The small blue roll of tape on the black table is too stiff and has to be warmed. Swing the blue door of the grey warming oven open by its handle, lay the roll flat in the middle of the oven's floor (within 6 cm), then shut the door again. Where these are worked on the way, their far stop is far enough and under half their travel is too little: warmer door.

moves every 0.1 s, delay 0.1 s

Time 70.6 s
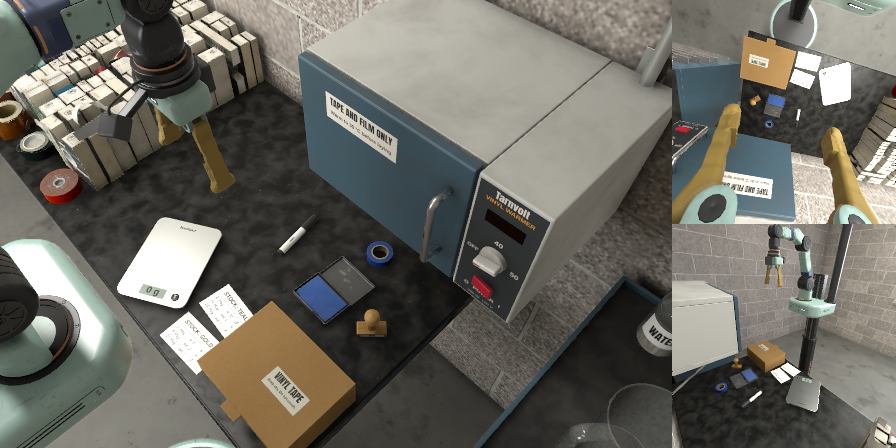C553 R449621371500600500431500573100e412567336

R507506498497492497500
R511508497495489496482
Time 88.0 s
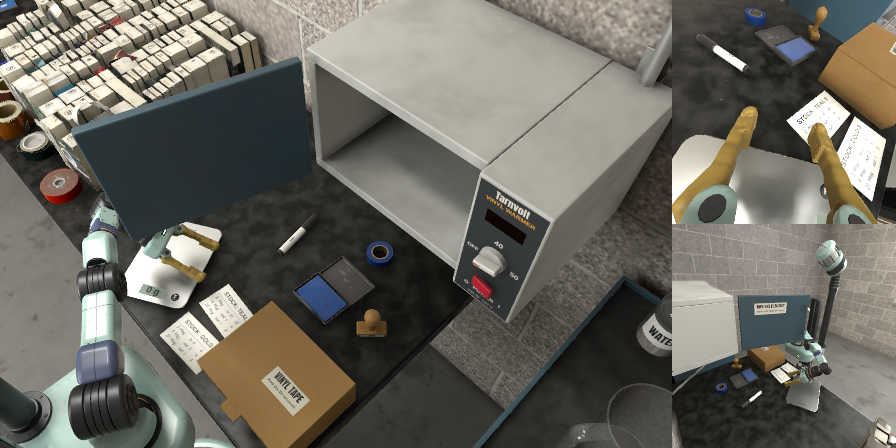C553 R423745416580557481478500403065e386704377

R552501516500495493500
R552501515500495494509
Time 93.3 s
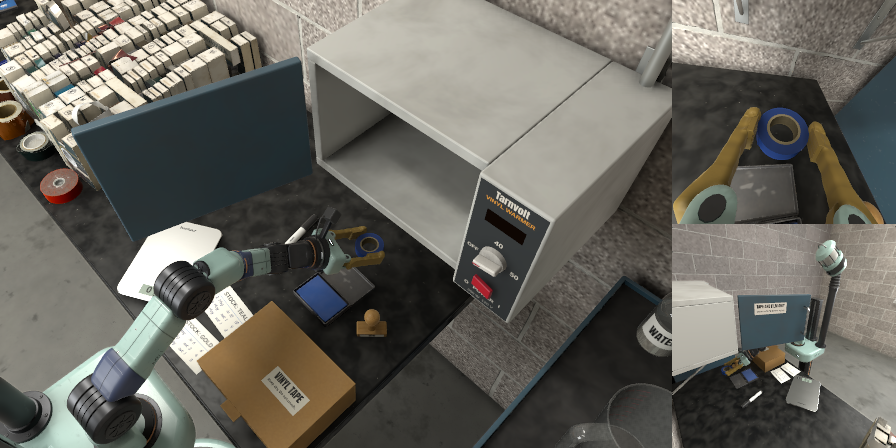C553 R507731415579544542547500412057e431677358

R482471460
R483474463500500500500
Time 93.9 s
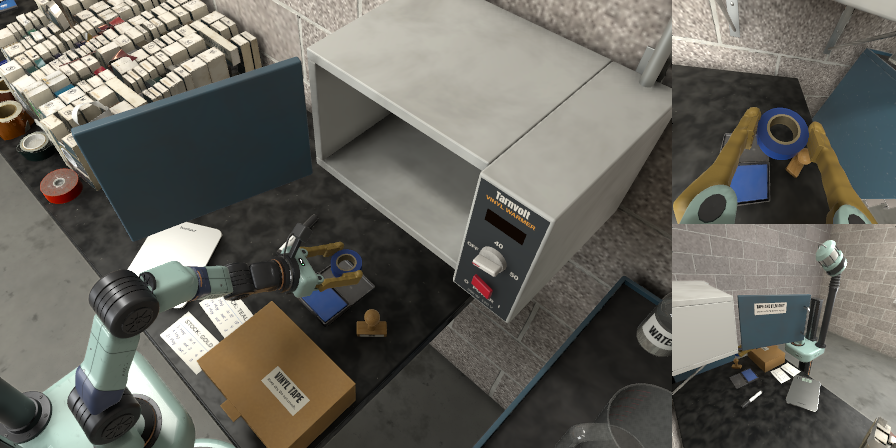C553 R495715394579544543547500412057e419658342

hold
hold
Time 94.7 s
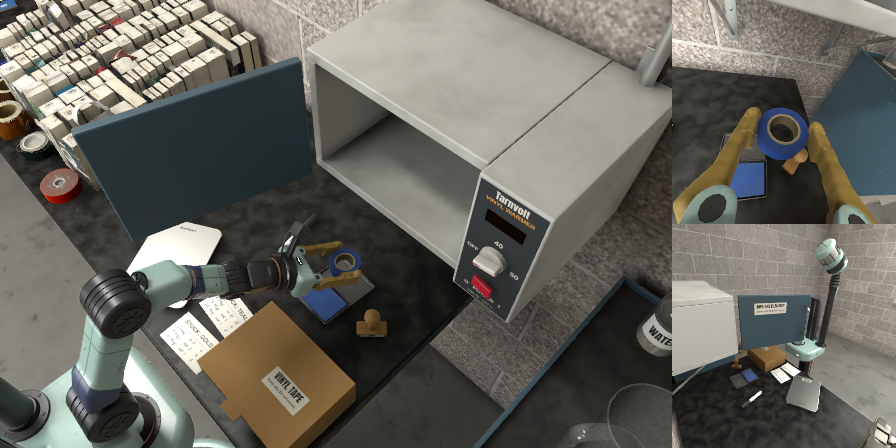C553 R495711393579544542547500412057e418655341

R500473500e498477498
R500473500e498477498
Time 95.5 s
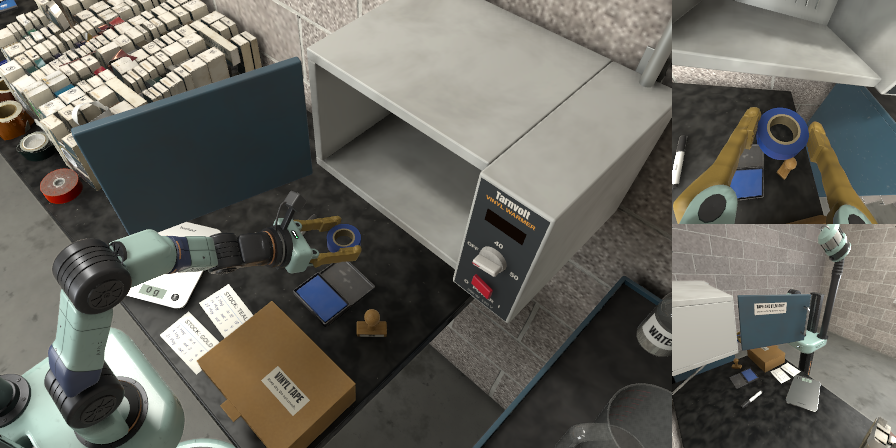C553 R495692393579544542547500412057e418637340

R500478500e500479500
R500478500e500479500
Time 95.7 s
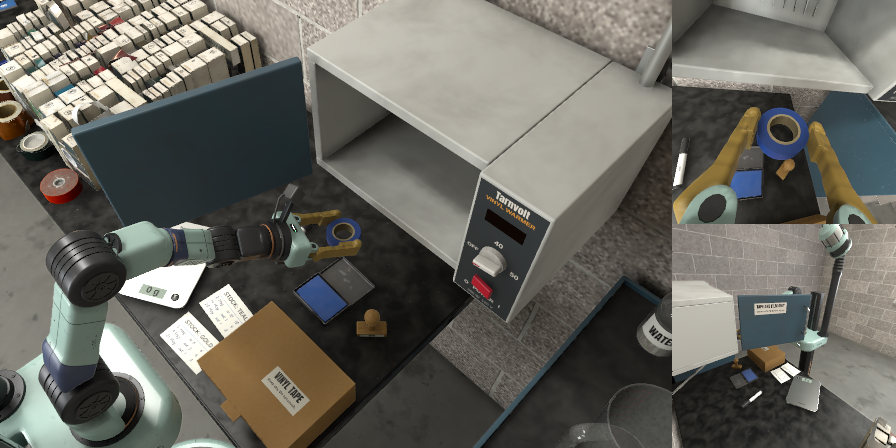C553 R495687393579544542547500412057e418633340

R500480500e500479500
R500480500e500479500
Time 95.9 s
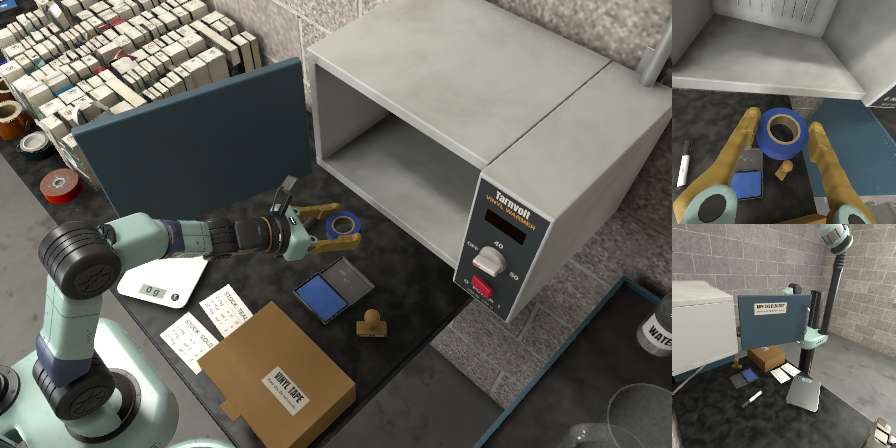C553 R495683393579544542547500412057e418628340

R500480500e501479500
R500479500e500479500
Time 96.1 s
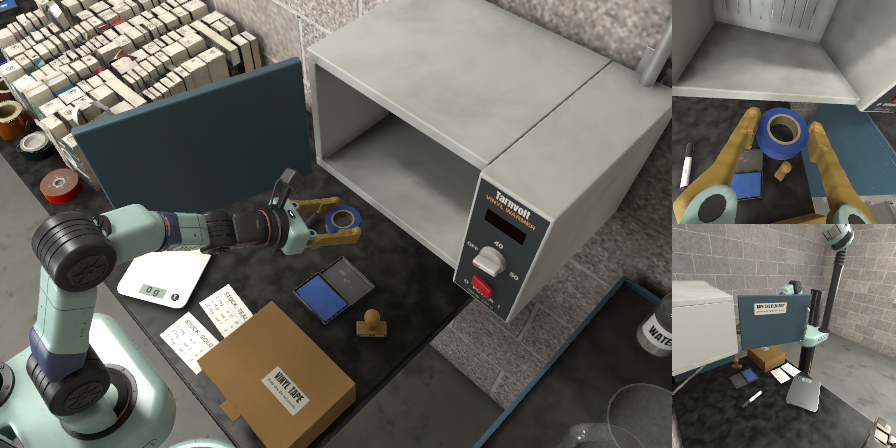C553 R495679393579544542547500412057e418624340

R500480499e500479500
R500483500e502480501
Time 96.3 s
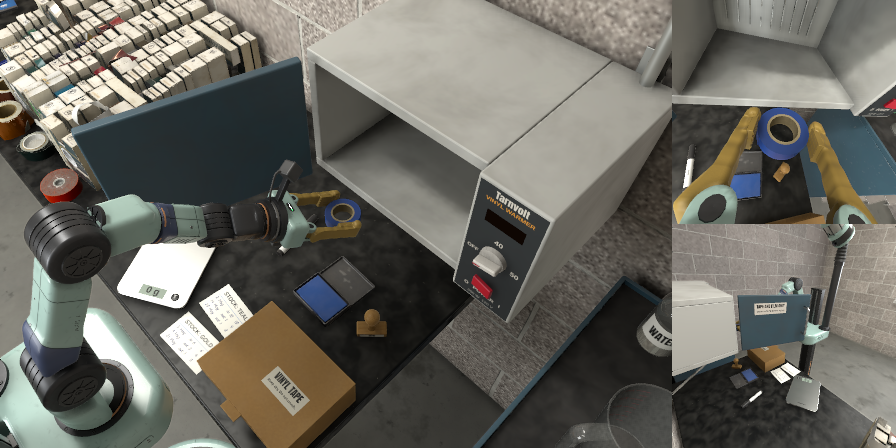C553 R495674393579544542547500412057e418619340

R500488500e503484502
hold
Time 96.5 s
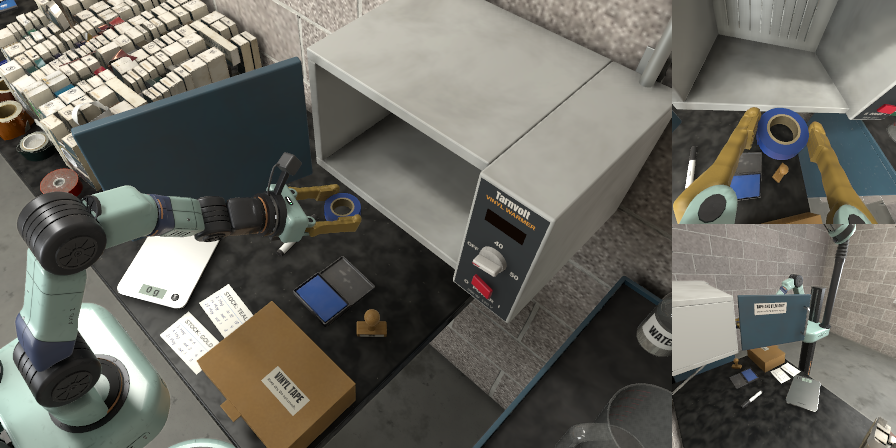C553 R495671393579544542547500412057e418615341

hold
hold
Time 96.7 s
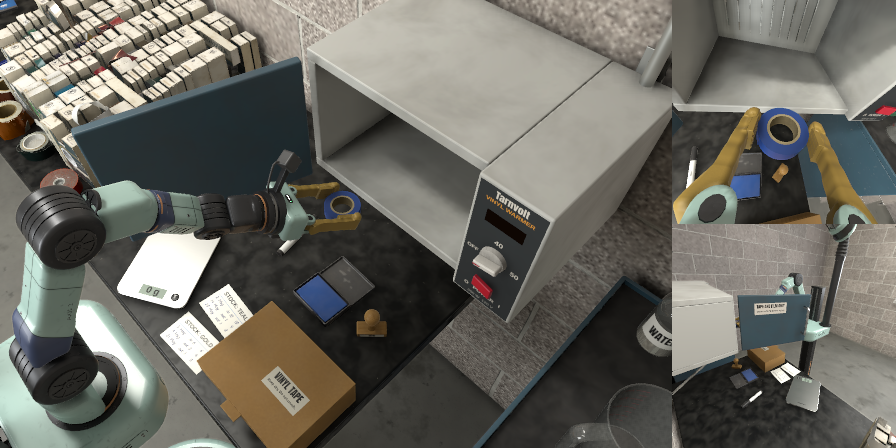C553 R495671393579544542547500412057e418613341

hold
hold
R507499506499500500500
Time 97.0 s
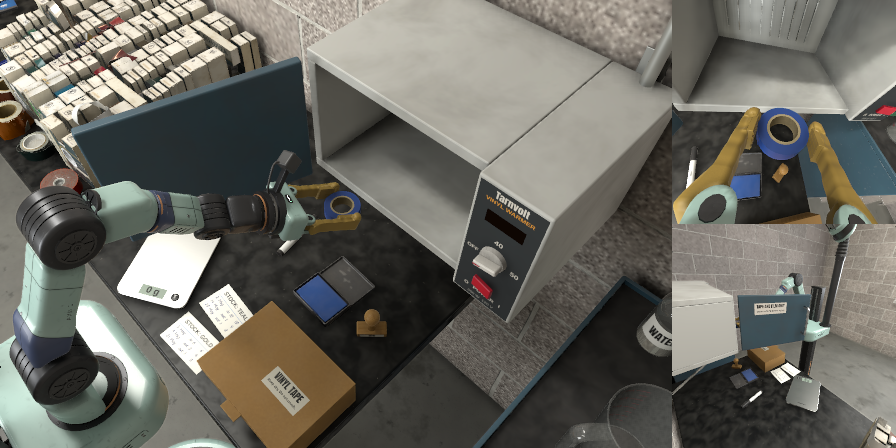C553 R495670393579544542547500412057e418613341

R514499512498500501500
R520501519498500501500
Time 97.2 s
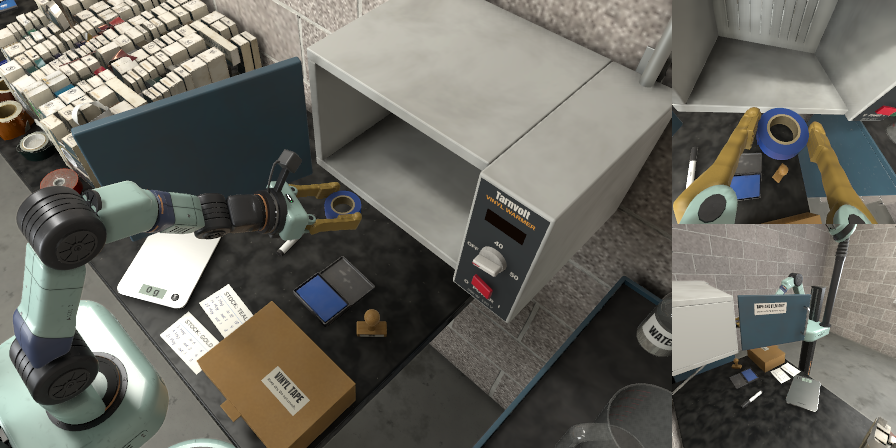C553 R496670394579544542547500412057e419614342

R525502523498500501500
R529503526499499501500
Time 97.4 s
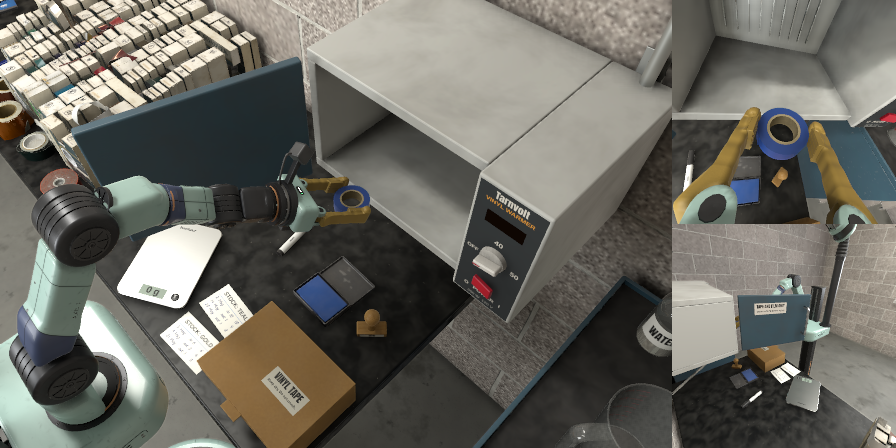C553 R500671397579546541547499412057e422616344

R531503527500498500500
R530503526501497499500
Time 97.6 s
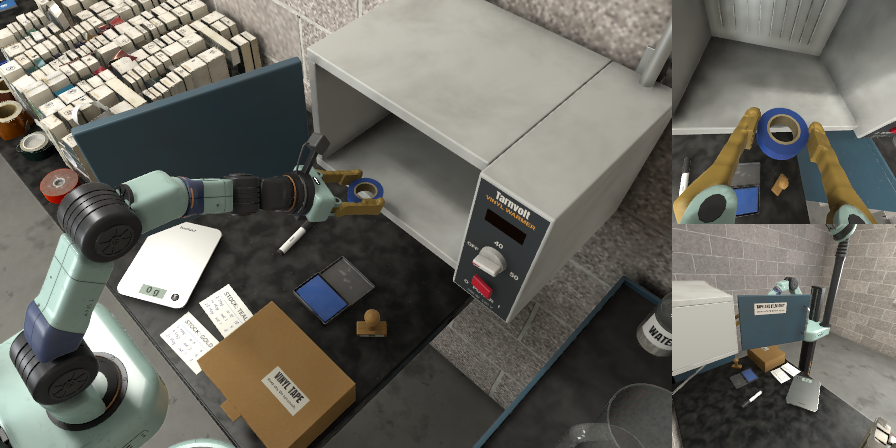C553 R506672402578547540547498412057e426620348

R529503523502497498500
R527502521503497497500
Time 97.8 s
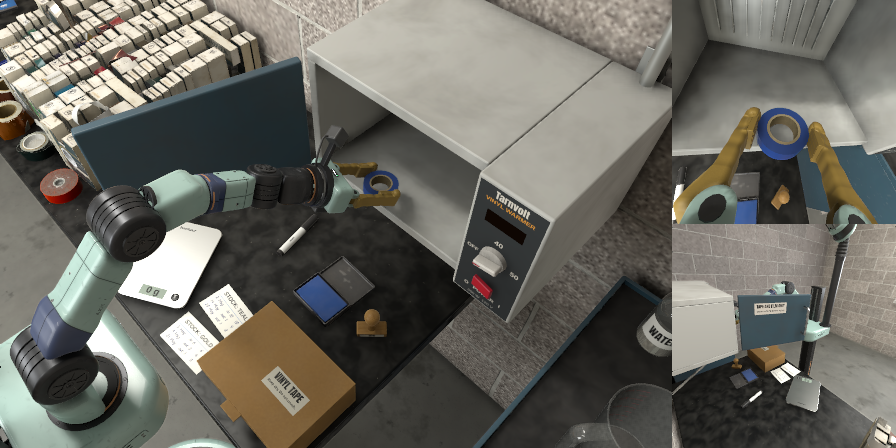C553 R513673407578547542548498412057e431626351

R525502519503497497500
R523505518503497496500
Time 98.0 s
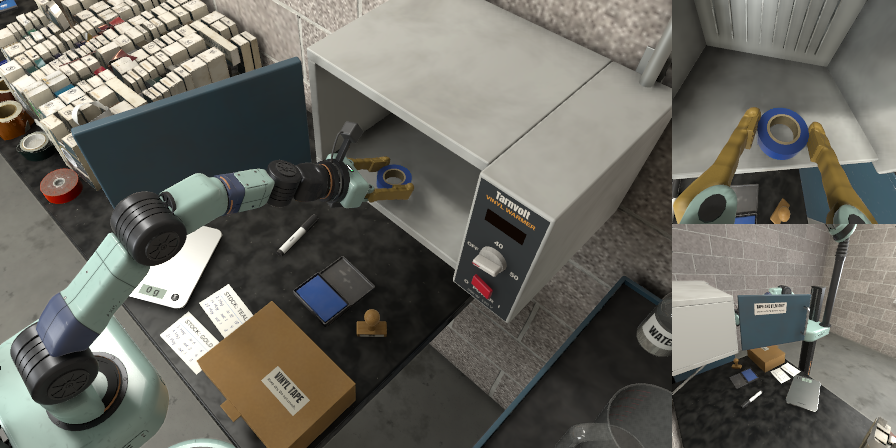C553 R518674411578545544550499413057e435632354

R522508516503498496500
R518510512502499497500
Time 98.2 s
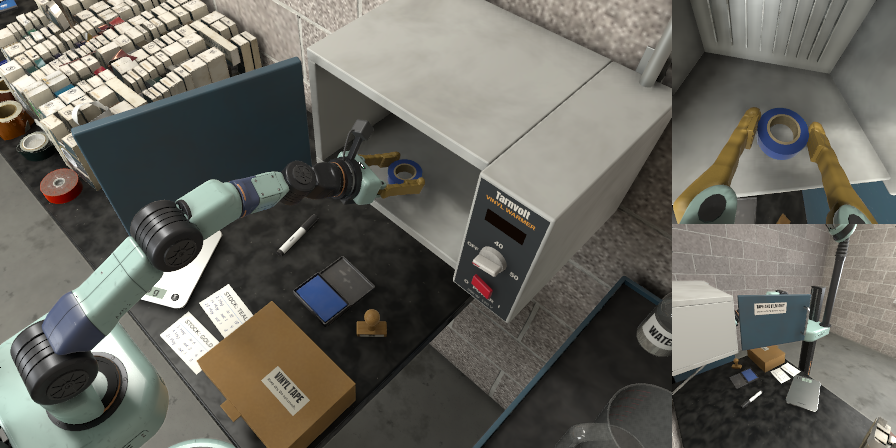C553 R523675415578542547552500414057e439639356

R513511508502499498500
R507509504
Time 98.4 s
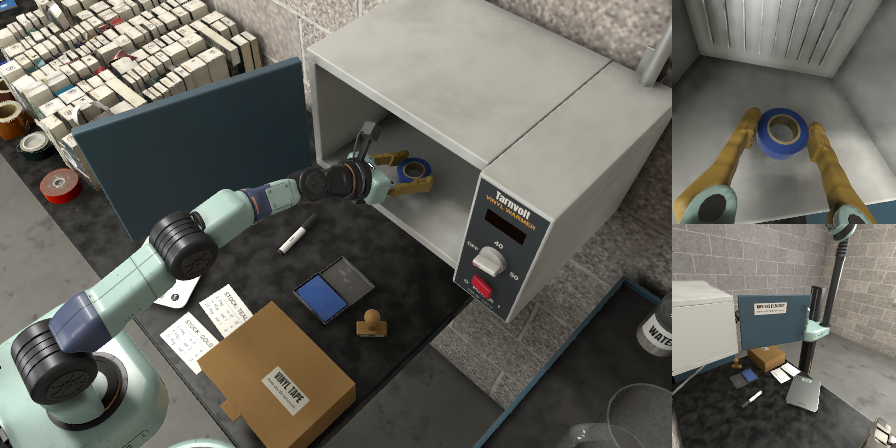C553 R527677417579539548552500415057e441648357

R503506502501499499521
R501503501
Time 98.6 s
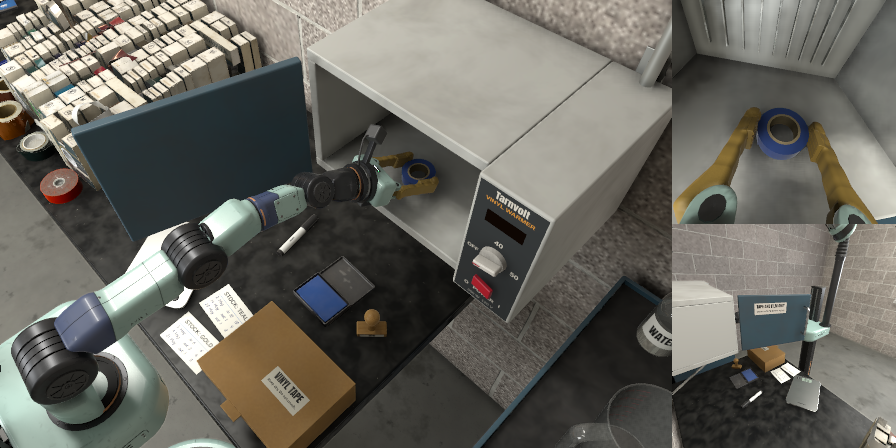C553 R529679418579538549553500415057e442654358

hold
hold
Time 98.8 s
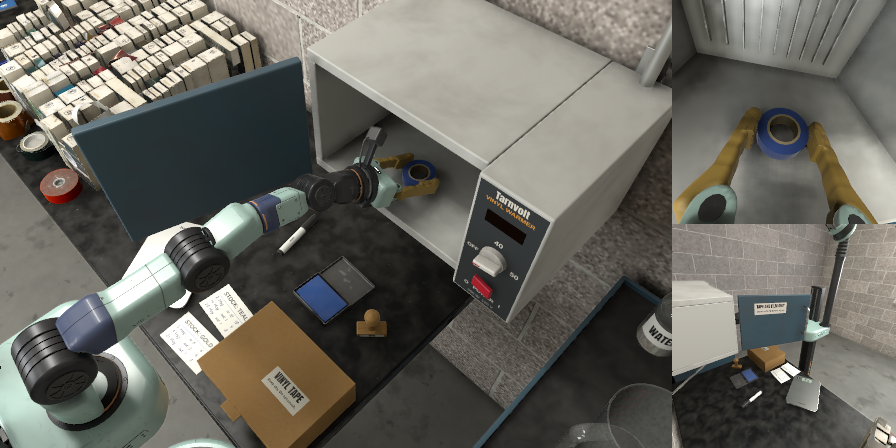C553 R529680419579537549553500415060e443656358

hold
hold
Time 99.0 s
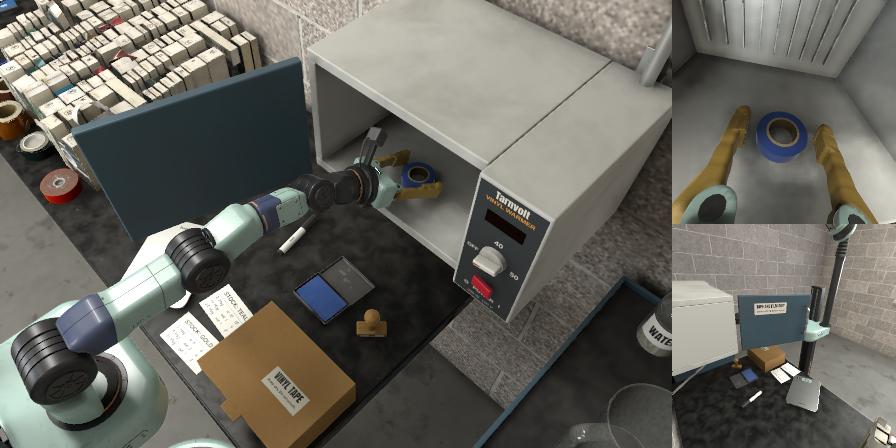C553 R529680419579537549553500415079e443656358

R499498499499499501500
R496496497498499502500
R492494494497500504500
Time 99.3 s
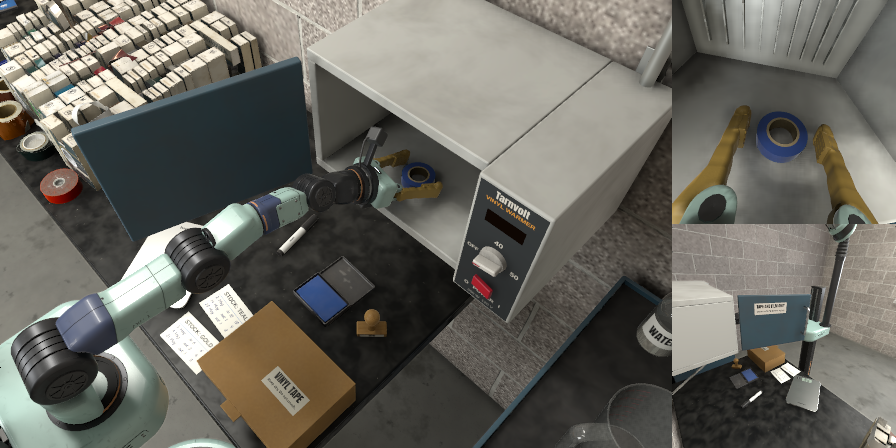C553 R529680418578538550554500416079e443656358

R486492491497500505500
R480491486497499506500
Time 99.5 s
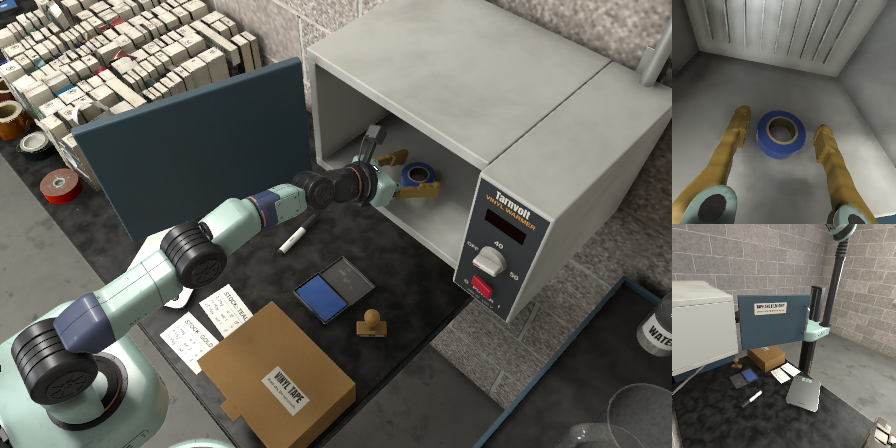C553 R528678417577541549554500416079e442650357

R473489483496498506500
R466484480496499507500
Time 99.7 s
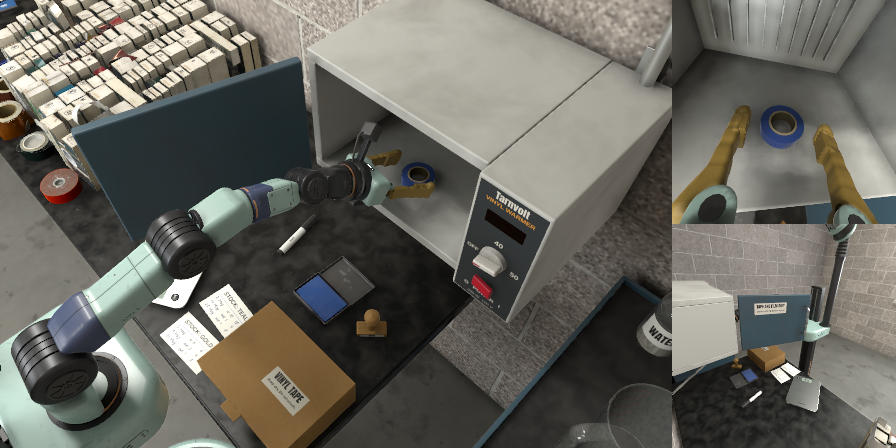C553 R524677415575545549554500416079e440641355

R461478480497500507500
R460471483499501505500
